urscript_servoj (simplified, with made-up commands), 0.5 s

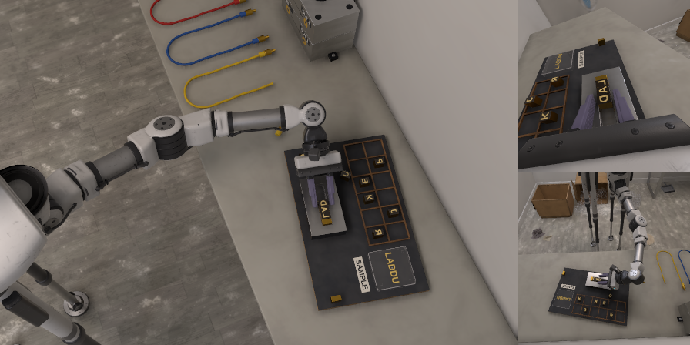R joints -2 77 71 41 56 88 86, 800 -369 907, -46 -71 -54, -84 54 0, 33. Torso joints 622. Camera 274 -729 2444, 27 31 -91, 74 -67 -1
servoj([-0.0331, 1.3363, 1.2400, 0.7236, 0.9779, 1.5307, 1.5000])
rq_move(179)
set_torso([0.622])

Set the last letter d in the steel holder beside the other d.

servoj([-0.1955, 1.3358, 1.2539, 1.0343, 1.0224, 1.3383, 1.2260])
